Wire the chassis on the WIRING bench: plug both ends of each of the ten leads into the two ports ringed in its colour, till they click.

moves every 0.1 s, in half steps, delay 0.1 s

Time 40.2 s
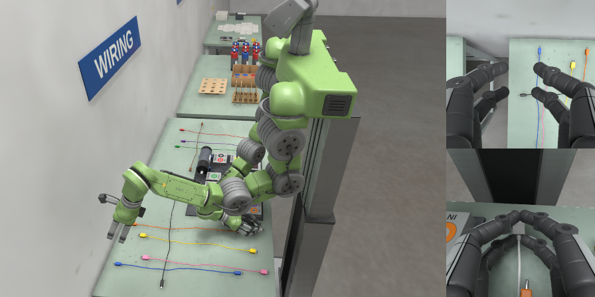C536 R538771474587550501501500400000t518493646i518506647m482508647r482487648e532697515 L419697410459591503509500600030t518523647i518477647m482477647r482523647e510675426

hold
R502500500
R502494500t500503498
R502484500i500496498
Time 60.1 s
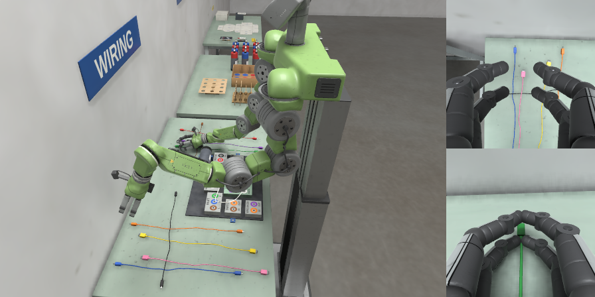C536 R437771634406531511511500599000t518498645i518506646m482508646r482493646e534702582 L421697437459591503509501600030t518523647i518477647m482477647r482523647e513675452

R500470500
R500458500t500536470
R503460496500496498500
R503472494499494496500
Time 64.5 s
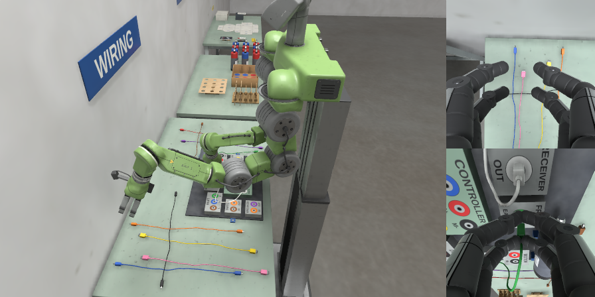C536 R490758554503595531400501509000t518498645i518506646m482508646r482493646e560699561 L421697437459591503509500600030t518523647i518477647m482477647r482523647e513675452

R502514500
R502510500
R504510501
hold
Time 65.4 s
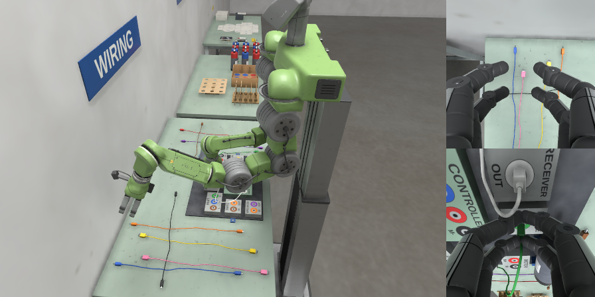C536 R490761554503595531400500509000t518498645i518506646m482508646r482493646e560700561 L421697437459591503509500600030t518523647i518477647m482477647r482523647e513675452

R506518503
R508522503
R507526505
R507524505
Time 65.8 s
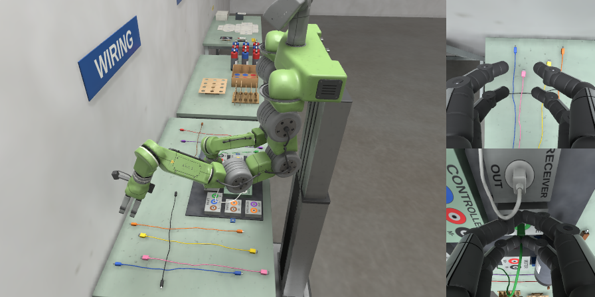C536 R490763554502595532400500509000t518498645i518506646m482508646r482493646e560700561 L421697436459591503509500600030t518523647i518477647m482477647r482523647e513675452

R509522504496500497500
hold
R506514503
R504506503
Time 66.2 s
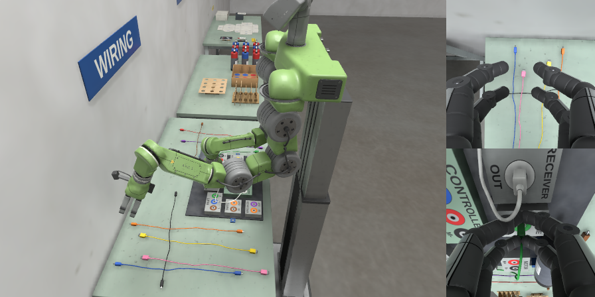C536 R490763554503595532400500509000t518498645i518506646m482508646r482493646e560700561 L421697436459591503509500600030t518523647i518477647m482477647r482523647e513675452

R504504503
hold
R504504501
hold
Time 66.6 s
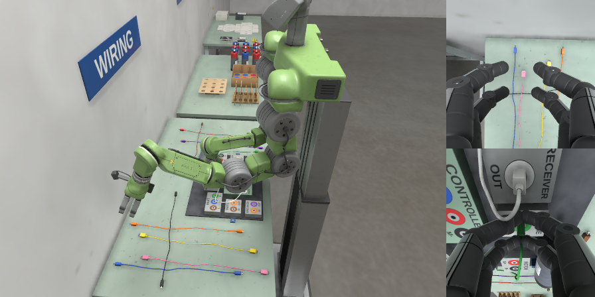C536 R490763554503595531400501509000t518498645i518506646m482508646r482493646e560700561 L421697436459591503509500600030t518523647i518477647m482477647r482523647e512675452

hold
R506508501
R506514503
R508518503
R509522504
R509528504
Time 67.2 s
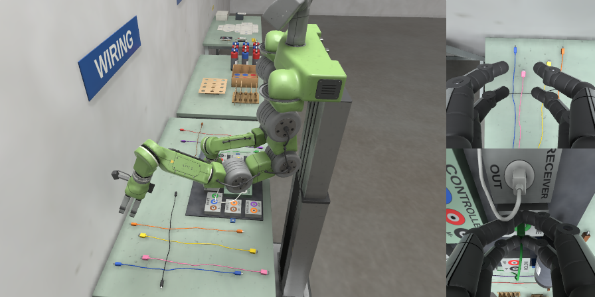C536 R490763554503595531400500509000t518498645i518506646m482508646r482493646e560700561 L421697436459591503509500600030t518523647i518477647m482477647r482523647e513675452

R511530504
R511532504
R511530506
R508518503
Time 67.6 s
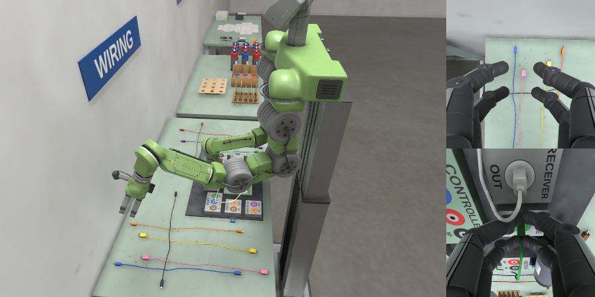C536 R490763554502595532400499509000t518498645i518506646m482508646r482493646e560700561 L421697436459591503509500600030t518523647i518477647m482477647r482523647e513675452

R504506503
R504504503
R504504501
hold
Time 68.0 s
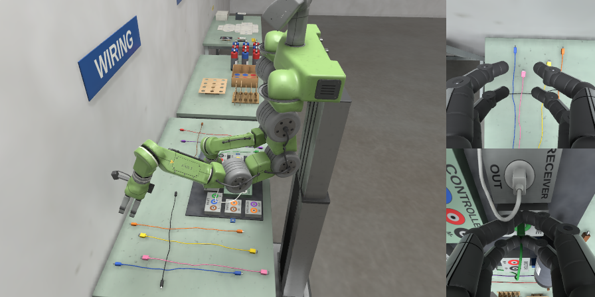C536 R490763554503595531400501509000t518498645i518506646m482508646r482493646e560700561 L421698437459591503509500600030t518523647i518477647m482477647r482523647e512676452

hold
R502502500i500451453m500449452r500550452
R502498500t500526480i500460468m500458467r500541467
R502498500500500500500t500506495i500484491m500482490r500517490
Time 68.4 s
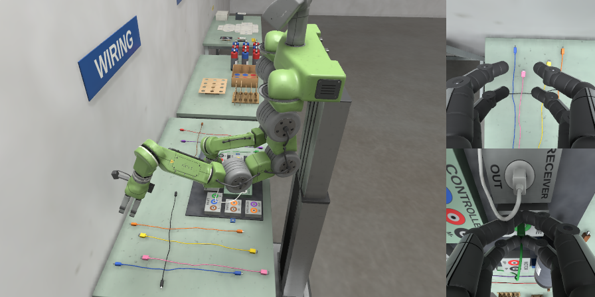C536 R490763554503595531400501509000t518498645i518506646m482508646r482493646e560700561 L421697437459591503509500600030t518523647i518477647m482477647r482523647e513675452

Rt500490501i500505500m500504500r500496500
R502494500t500489501i500508501m500507500r500492500
R502490500m500508500r500492500
R502480500t500496501
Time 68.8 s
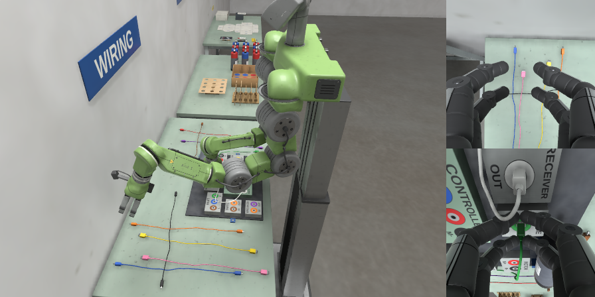C536 R490762554503595531400501509003t518490646i518509645m482511646r482490646e560700561 L421697437459591503509500600030t518523647i518477647m482477647r482523647e513675452

R502470500m500502501r500498501
R502456500m500499500r500501500
R500446500i500501500
R489448496498504500500m500499500r500501500
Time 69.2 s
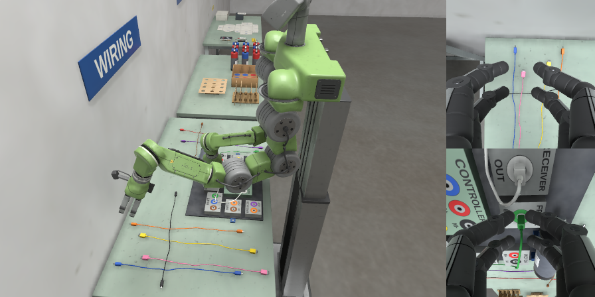C536 R490756554503595531400500509012t518486647i518514647m482516647r482484647e560698561 L421697437459591503509500600030t518523647i518477647m482477647r482523647e513675452

R472454489496512501500
R446442482489522502500
R426422480486530501500
R411412488483538505500
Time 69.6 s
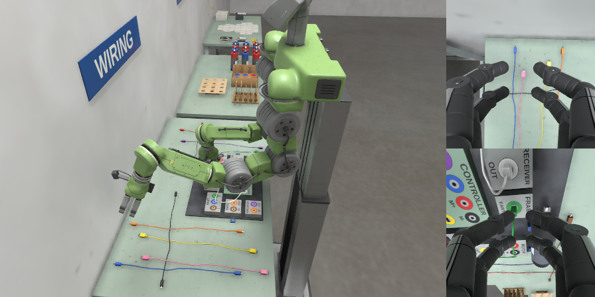C536 R484745551505596526402500517013t518486647i518514647m482515647r482485647e553694559 L421697437459591503509501600030t518523647i518477647m482477647r482523647e513675452

R407412499482544507500t500497500i500503500m500503500r500497500
R408414514480548509500t500496500i500504500
R409418528479550512500m500503500r500497500
R415428541479552516500
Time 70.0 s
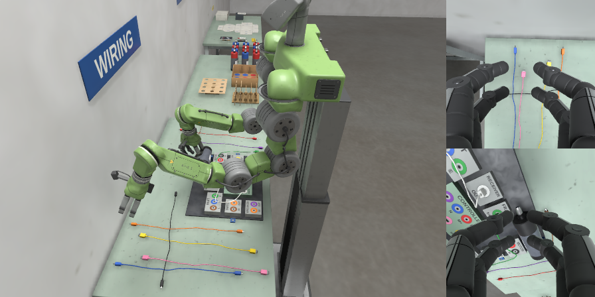C536 R464726550507599511412501547017t518483647i518516647m482516647r482484647e534682555 L420698436459591503509500600030t518523647i518477647m482477647r482523647e513675452

R422436551480554519500
R430444560482554519500
R436450570486554520500
R447458580488554522500e484476530 Le498502500
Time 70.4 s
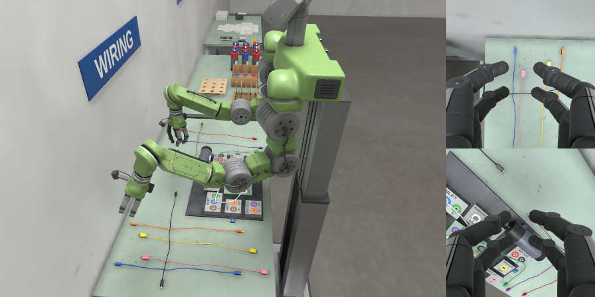C536 R446712560496600496437501578020t518482647i518518647m482518647r482482647e522673560 L421697437459591503509500600030t518523647i518477647m482477647r482523647e513675452

R457464588489552524500
R468470596493552525500
R480476606495554526500
R495480617497552526500
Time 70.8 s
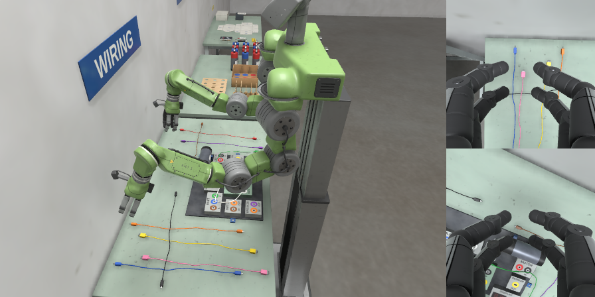C536 R435704579478597492472501596021t518482647i518518647m482518647r482482647e520669567 L421697437459591503509500600030t518523647i518477647m482477647r482523647e513676452

R509488618500548524500
R514494588501534516500
R515498554502520511500e513518508
R510502524
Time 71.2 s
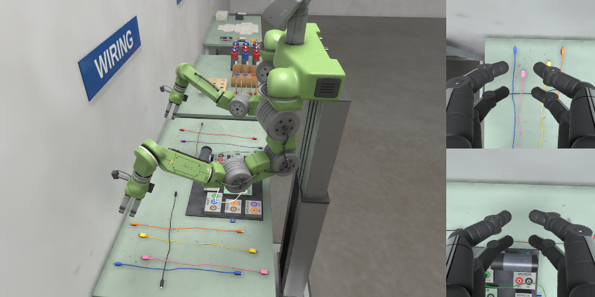C536 R434700602461592500505502600021t518482647i518518647m482518647r482482647e524672572 L421697437459591503509500600030t518523647i518477647m482477647r482523647e513676452

hold
R502498498502500500500
hold
B500499500
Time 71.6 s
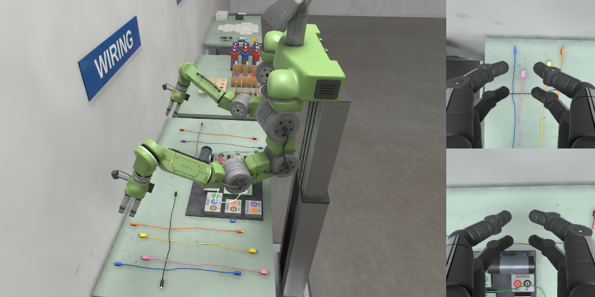C536 R435701605460591503509501600021t518482647i518518647m482518647r482482647e525674573 L421697437459591503509500600030t518523647i518477647m482477647r482523647e512676452

B500491500
B500477500
B499465500
B499461500
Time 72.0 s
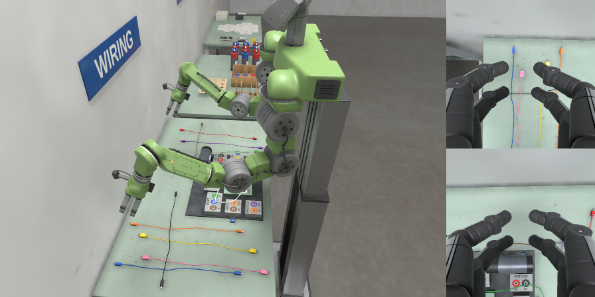C536 R436700607460591504509499600021t518482647i518518647m482518647r482482647e525674577 L421698439459591504509500600030t518523647i518477647m482477647r482523647e513676456

B499467500
B500480500
hold
hold
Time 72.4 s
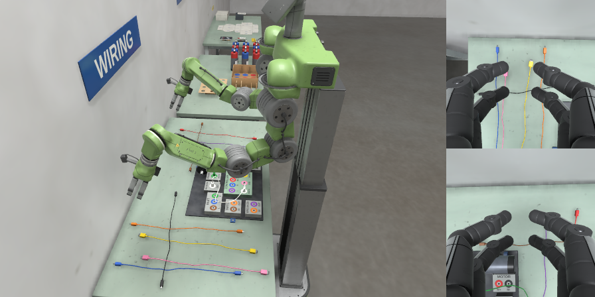C536 R438702626459591502509502600021t518482647i518518647m482518647r482482647e527674590 L423696458459591502509502600030t518523647i518477647m482477647r482523647e514676470

hold
hold
hold
hold
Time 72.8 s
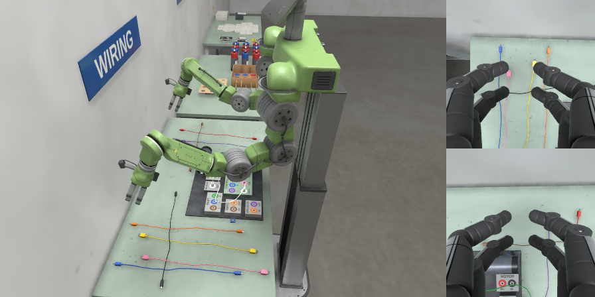C536 R437700620460591504508500600021t518482647i518518647m482518647r482482647e527674589 L422698451459591504509500600030t518523647i518477647m482477647r482523647e514676469

hold
hold
hold
R504496491502498502500m500501500r500499500
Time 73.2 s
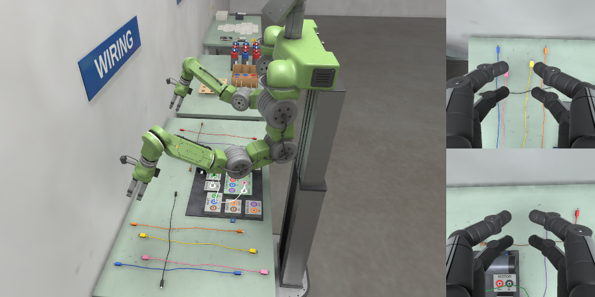C536 R437701624460591503509501600021t518482647i518518647m482518647r482482647e527674590 L423697455459591503509501600030t518523647i518477647m482477647r482523647e514676469

R514494492502488511500t500495500i500505500m500505500r500495500
R527494497502476521500
R541492499498466530500
R551494501495458536500t500499500
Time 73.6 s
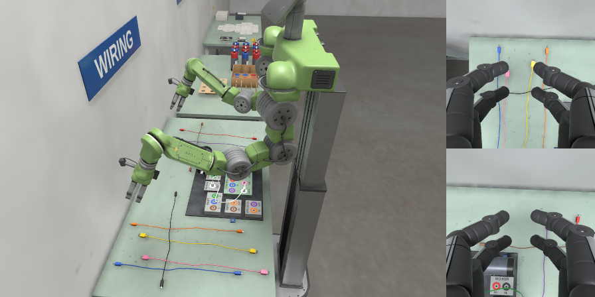C536 R439700621453588500500499600027t518478647i518521647m482521647r482479647e532677589 L422698453459591503509500600030t518523647i518477647m482477647r482523647e514676469

R555496502493456539500
R555502502488456541500
R559508501485458540500
R565514502482462541500
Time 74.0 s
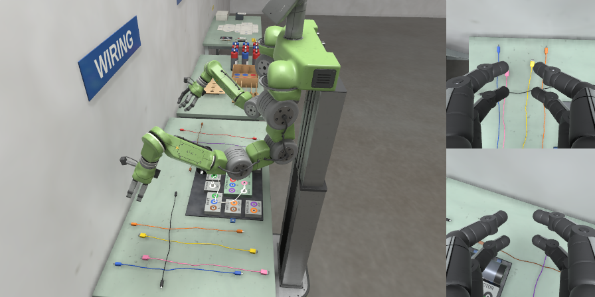C536 R450699621433571478469500595030t518477647i518523647m482523647r482477647e544683586 L423697454459591503509501600030t518523647i518477647m482477647r482523647e514676469

R577522504480470541500
R591532505476478540500
R607542503477488536500
R620554500483498527500 L504498501
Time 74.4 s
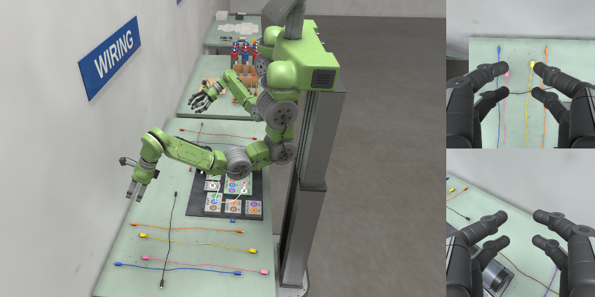C536 R465702621423544454449500586030t518477647i518523647m482523647r482477647e551687583 L422697454459591503509500600030t518523647i518477647m482477647r482523647e514676469

R621562496494506509500
R615566493506510489500
R610568490516504468500
R602568488523496453500
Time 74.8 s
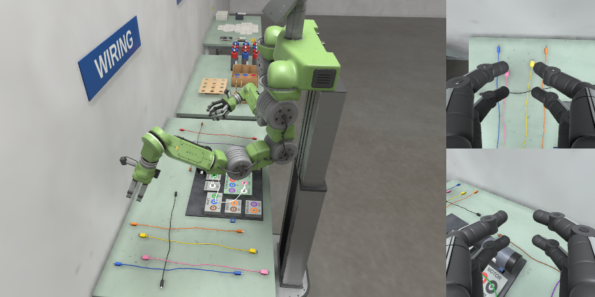C536 R490714621417534456452498588030t518477647i518523647m482523647r482477647e556688573 L423697454459591503509501600030t518523647i518477647m482477647r482523647e514676469

R589566492527486450500
R578562494527474452500
R568556494526464458500
R560550495527456464500
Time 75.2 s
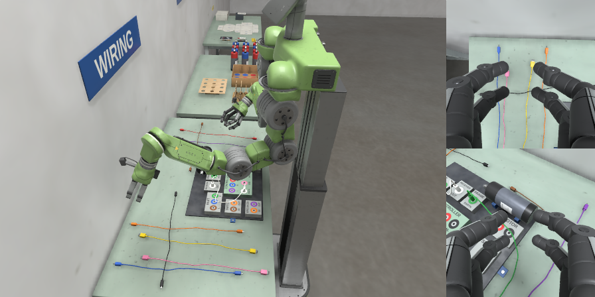C536 R509729619437565459444498583030t518477647i518523647m482523647r482477647e556686568 L422697454459591503509500600030t518523647i518477647m482477647r482523647e514676469

R552544495524450472500e502490511 Le500502500
R548540495520446479500
R544536494517442487500
R541532497512442492500
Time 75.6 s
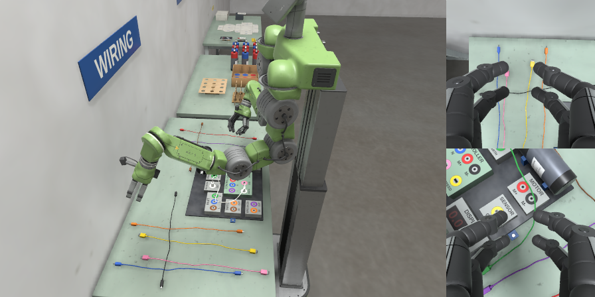C536 R521739617467583455419499558030t518477647i518523647m482523647r482477647e557685570 L423697454459591503509501600030t518523647i518477647m482477647r482523647e514676469

R539528499505442497500
R537528499500440498500
R533526500498440500500
R530524502494440501500
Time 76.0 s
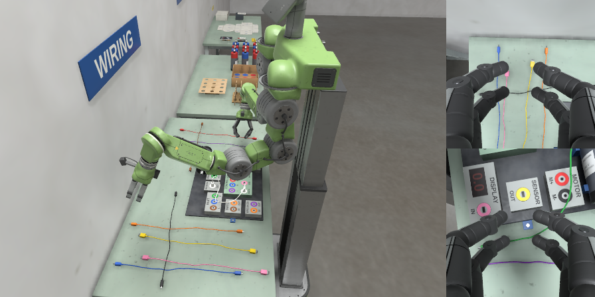C536 R530746616491586450402500518030t518477647i518523647m482523647r482477647e556684574 L422697454459591503509500600030t518523647i518477647m482477647r482523647e514676469

R528522503488442498500
R526520503484444497500
R522518504483444495500
R520518504483444493500
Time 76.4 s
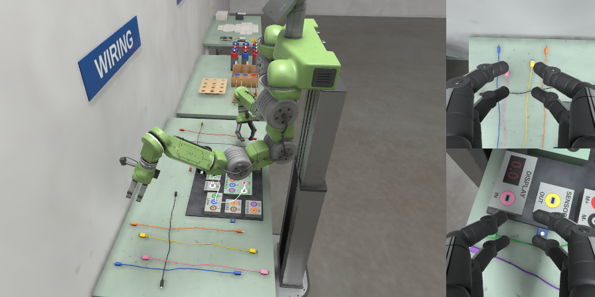C536 R536750617511582444402500480030t518477647i518523647m482523647r482477647e553681582 L423697454459591503509500600030t518523647i518477647m482477647r482523647e514676469

R518518503482444489500
R516518503480446486500
R513518505481446484500
R514518503483446483500
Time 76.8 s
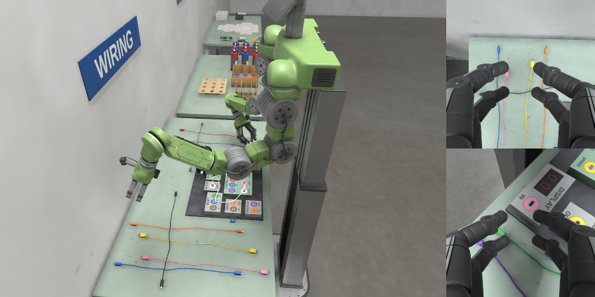C536 R541754618544570444421500438030t518477647i518523647m482523647r482477647e548680590 L423697454459591503509501600030t518523647i518477647m482477647r482523647e514676469

R512518502485446481500e467508514 Le500502500
R510516500486448477500e466514508
R508516499488448475500e470522498
R509518498491448474500 Le502492500
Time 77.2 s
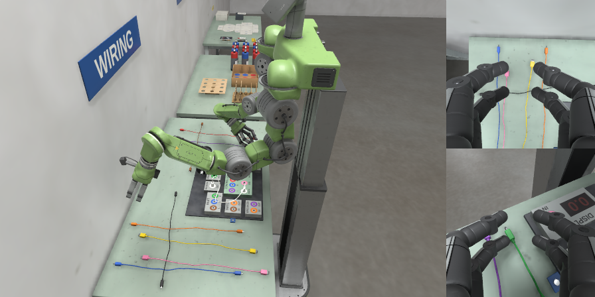C536 R544758619573555460452500412030t518477647i518523647m482523647r482477647e540682594 L423697454459591503509501600030t518523647i518477647m482477647r482523647e514677469

R507518497493448472500
R507518497495452475500
R507512497497464481500
R506506499500478488500
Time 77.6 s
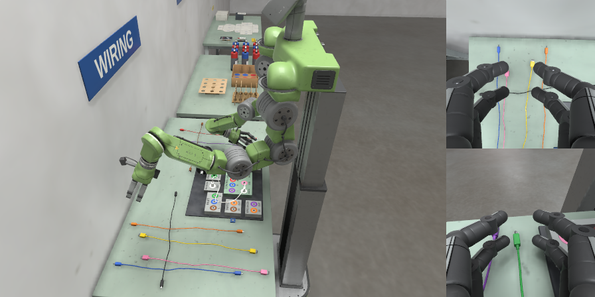C536 R546761619593536489488500401030t518477647i518523647m482523647r482477647e535689591 L422697454459591503509501600030t518523647i518477647m482477647r482523647e514676469

R504504499
R502502498500498500500
hold
hold
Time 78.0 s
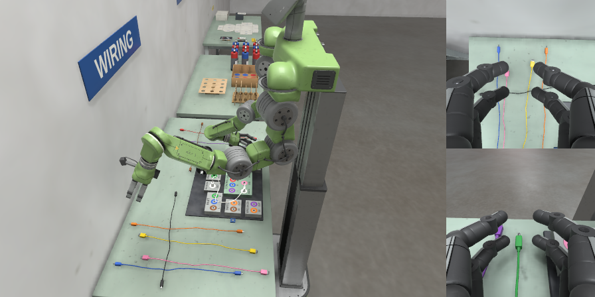C536 R546762619595531499498501400030t518477647i518523647m482523647r482477647e535691589 L423697454459591503509501600030t518523647i518477647m482477647r482523647e514676469

hold
hold
hold
R504500499
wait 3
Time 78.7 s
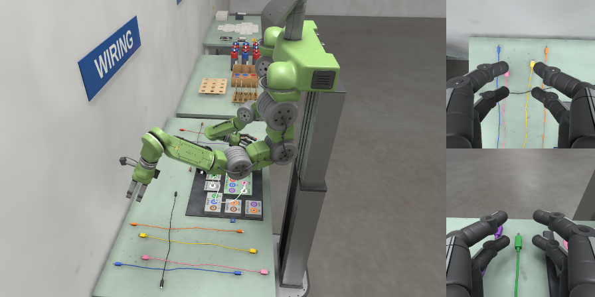C536 R547762619595531499498501400030t518477647i518523647m482523647r482477647e535691589 L422697454459591503509501600030t518523647i518477647m482477647r482523647e514676469

R505518505t500505500i500495500m500495500r500505500
R510536510498502500500
R509540508t500505500i500495500m500495500r500505500e485522516 Le498498500
R504532503t500504499i500495498m500495498r500506498
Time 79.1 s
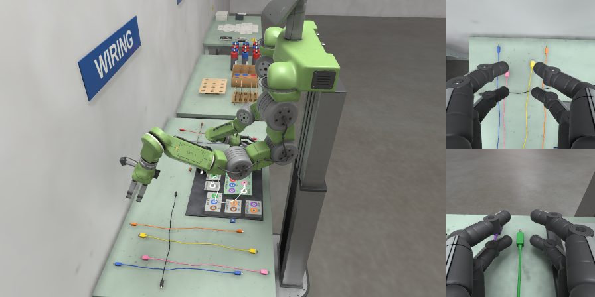C536 R548767620595530497497500400022t518481647i518519647m482519647r482481647e535694590 L423697454459591503509500600030t518523647i518477647m482477647r482523647e514676469

R502524500t500514495i500481492m500480492r500520492
R502516500t500503499i500496499m500496499r500504499
Rt500508497i500488496m500488496r500512496
R502502498t500493503i500508504m500508504r500491504
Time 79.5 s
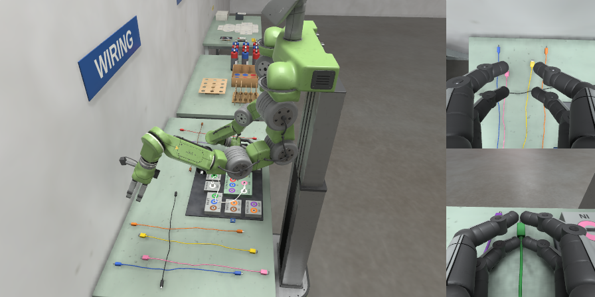C536 R548772621595530497497500400003t518490644i518509643m482509644r482491643e532697592 L422697454459591503509501600030t518523647i518477647m482477647r482523647e514676469

Rm500510504r500490504
Rm500511504r500488504
Rm500510503r500489503
Rm500509503r500490503
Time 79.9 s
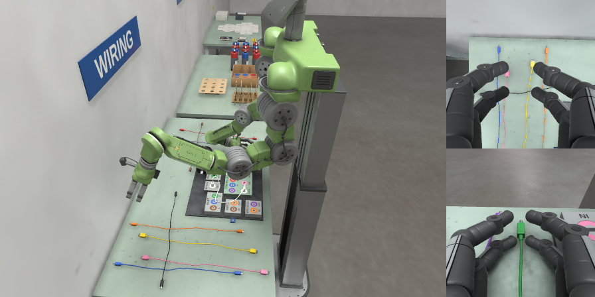C536 R548772621595531498498500400014t518484647i518515646m482514646r482486646e532697592 L423697454459591503509500600030t518523647i518477647m482477647r482523647e514676469

R504502499
R502498498
R502496500
R504496501
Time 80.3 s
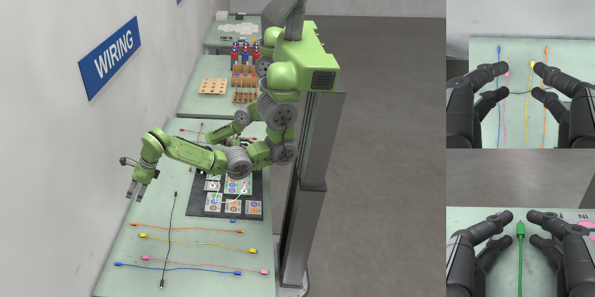C536 R548771620595531497497500400015t518484647i518515646m482520648r482479648e532697592 L422697454459591503509500600030t518523647i518477647m482477647r482523647e514676469

R506498499m500497499r500503499
R504504499m500495498r500505498
R502506498m500495498r500506498
Rm500496499
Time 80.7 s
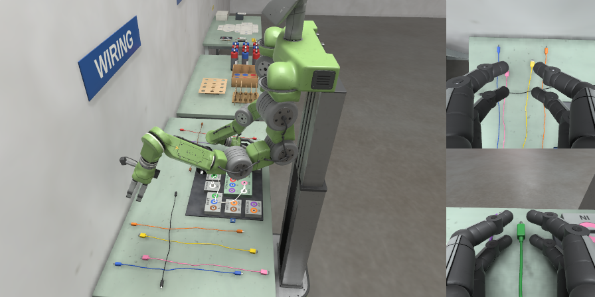C536 R548771621595531498498500400015t518484647i518515646m482519648r482480647e533697592 L423697454459591503509501600030t518523647i518477647m482477647r482523647e514676469

Rr500505499
R500504500m500497499
Rm500497499r500506499
Rr500506498
Rm500497499r500506498
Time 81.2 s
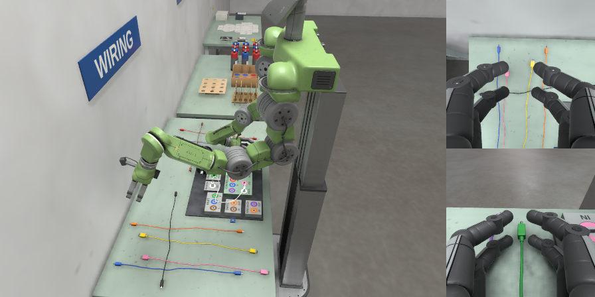C536 R548771621595530498498500400015t518484647i518515646m482517647r482481647e532697592 L423697454459591503509500600030t518523647i518477647m482477647r482523647e514676469

R500502498r500506498
R501500496t500504500i500497500m500495500r500507499
Rt500505500i500496500
Rt500505500i500496500m500496500r500504500
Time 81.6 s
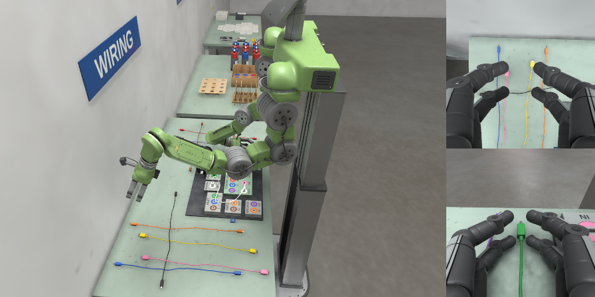C536 R548771620595531498497500400012t518486647i518514646m482514646r482487646e532697592 L422697454459591503509501600030t518523647i518477647m482477647r482523647e514676469

R502500500t500505500i500496500m500495500r500504500
Rt500505500i500496500m500495500r500504500
Rt500505500i500496500m500495500r500505500
Rt500505500i500496500m500494500r500505500
